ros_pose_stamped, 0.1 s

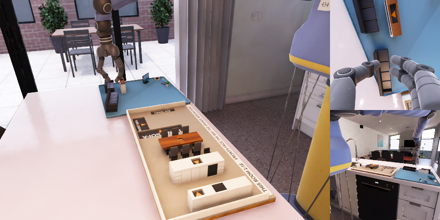R 920 -528 120, -4 1 -100, -95 32 4, 23, tips 0 -23 176, 15 22 178, -15 22 178. Base. Camera 992 678 515, -25 -86 -45, -96 29 -3
pose: {position: {x: 0.9201, y: -0.5281, z: 0.1204}, orientation: {x: 0.584, y: -0.812, z: -0.017, w: 0.012}}
gripper: {position: 0.0230}
thumb: {thumb_x: 0.0000, thumb_y: -0.0233, thumb_z: 0.1763}
index: {index_x: 0.0152, index_y: 0.0221, index_z: 0.1782}
middle: {middle_x: -0.0152, middle_y: 0.0222, middle_z: 0.1781}
base: {forward: 0.0000, left: 0.0000, turn_left: 0.000}

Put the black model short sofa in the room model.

pose: {position: {x: 0.9332, y: -0.5816, z: 0.1195}, orientation: {x: 0.615, y: -0.788, z: -0.013, w: 0.011}}
thumb: {thumb_x: 0.0000, thumb_y: -0.0236, thumb_z: 0.1763}
index: {index_x: 0.0152, index_y: 0.0216, index_z: 0.1778}
middle: {middle_x: -0.0152, middle_y: 0.0226, middle_z: 0.1785}
